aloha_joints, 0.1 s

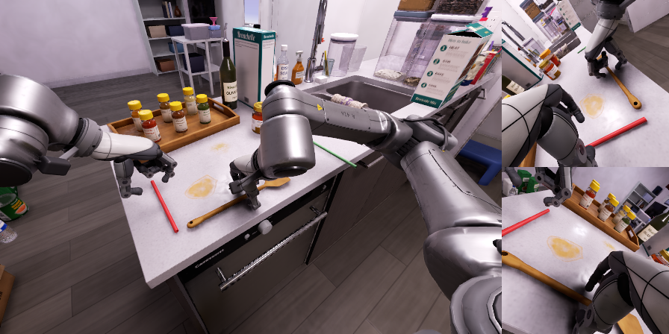R joints 67 53 -44 134 -119 98 -110, 468 -98 5, 1 0 -100, 97 25 1, 19, tips 16 26 122, 17 75 123, 7 47 80, -11 44 72. L joints 71 68 -51 138 86 -64 26, 500 102 61, 0 0 -100, -46 89 -1, 25, tips 15 -22 122, 17 -80 124, 7 -47 80, -11 -43 71. Torso joints 585. Camera 137 -22 383, 74 -20 -64, -26 -96 0
[1.240, 1.185, -0.884, 2.412, 1.502, -1.112, 0.449, 0.24, 0.015, -0.022, 0.122, 0.017, -0.080, 0.124, 0.007, -0.047, 0.080, -0.011, -0.043, 0.071, 1.178, 0.929, -0.768, 2.332, -2.077, 1.703, -1.928, 0.18, 0.016, 0.026, 0.122, 0.017, 0.075, 0.123, 0.007, 0.047, 0.080, -0.011, 0.044, 0.072, 0.585]

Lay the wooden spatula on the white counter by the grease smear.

[1.240, 1.185, -0.884, 2.411, 1.502, -1.112, 0.448, 0.25, 0.015, -0.021, 0.123, 0.017, -0.080, 0.124, 0.007, -0.047, 0.081, -0.011, -0.043, 0.072, 1.173, 0.928, -0.772, 2.333, -2.085, 1.699, -1.928, 0.18, 0.016, 0.026, 0.122, 0.017, 0.075, 0.123, 0.007, 0.047, 0.081, -0.011, 0.043, 0.072, 0.585]
